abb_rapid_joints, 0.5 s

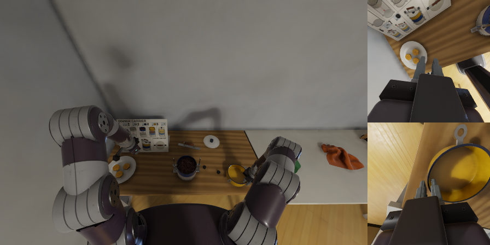R joints 42 65 20 85 0 12 -165, 345 -448 60, -2 2 -100, 85 53 0, 16. L joints 14 16 25 111 1 10 -55, 449 286 313, 29 7 -95, -60 -76 -24, 20. Torso joints 894. Base. Camera 25 -3 954, 72 -1 -70, -2 -100 0
T_ROB_R: MoveAbsJ [42.4,65.0,20.1,84.5,0.5,11.6,-165.0], vmax, fine, tool0;
T_ROB_R: g_MoveTo 15.7;
T_ROB_L: MoveAbsJ [14.4,15.8,24.8,111.1,0.9,10.5,-54.6], vmax, fine, tool0;
T_ROB_L: g_MoveTo 20.0;
Set_torso [894.4];
Set_base [0.0,0.0,0.0];

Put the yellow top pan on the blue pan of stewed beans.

T_ROB_R: MoveAbsJ [42.5,67.0,20.2,83.0,1.5,10.6,-166.1], vmax, fine, tool0;
T_ROB_L: MoveAbsJ [14.4,15.9,24.8,111.1,0.8,10.5,-54.5], vmax, fine, tool0;
